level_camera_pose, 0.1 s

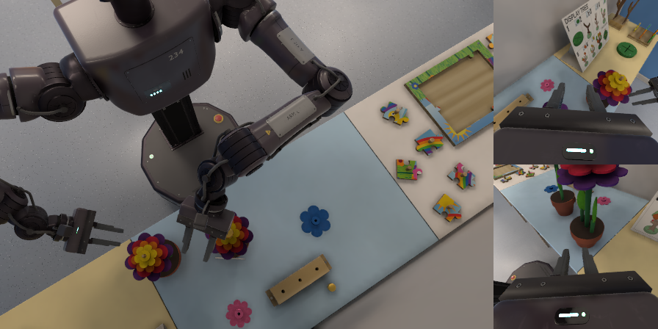R -349 1006 79, 81 57 -12, -15 0 -99, 24. L -110 844 35, -27 65 -71, -94 0 35, 41. Base. Camera 1127, 0 96 27, 100 0 0
R413752270581557488485500401024 L473711259473565429406500535041 B500500500

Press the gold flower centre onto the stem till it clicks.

L486711256482568429403500525041
